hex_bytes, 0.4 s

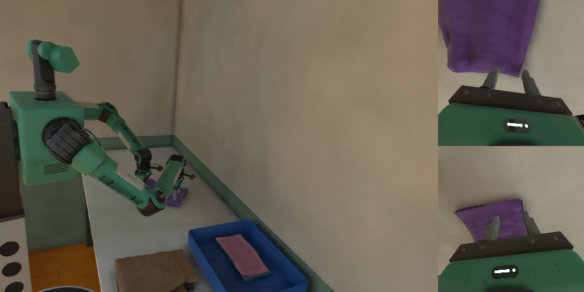R -146 829 1540, 2 99 13, -18 13 -97, 53. L -330 831 1571, 2 99 12, -20 12 -97, 52. Base. Camera 889, 3 32 95, 99 -11 0

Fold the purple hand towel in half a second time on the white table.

80B86A8997C380480085880886B89B7BF804800872800800800
